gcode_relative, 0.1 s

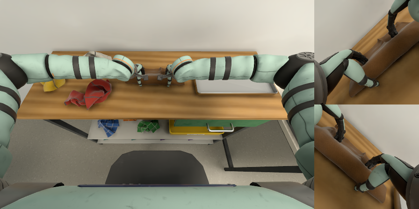R 530 -55 868, 2 14 -99, 100 1 2, 62, tips 13 2 104, 18 76 105, 3 77 105. L 534 77 868, 2 -14 -99, -100 9 -3, 62, tips 12 -2 105, 18 -77 105, 3 -76 105. Base. Head 0 55. Camera 126 0 1355, 47 0 -88, 0 -100 0

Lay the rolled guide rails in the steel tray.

T1 G91 G1 X0.1 Y0.0 Z-0.8 A0.0 B0.0 C0.0 S62.1
T2 G91 G1 X0.1 Y-0.1 Z-0.8 A0.0 B0.0 C0.0 S62.4
